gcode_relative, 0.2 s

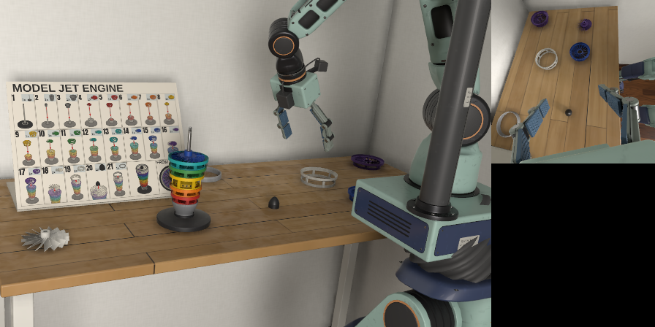R 367 106 949, 18 -47 -87, -94 -35 -1, 112. Base. Camera -768 911 1300, 83 -47 -30, -46 -88 10

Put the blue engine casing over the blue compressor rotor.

G91 G1 X4.5 Y-52.5 Z-21.8 A0.0 B0.1 C-7.6 S112.5
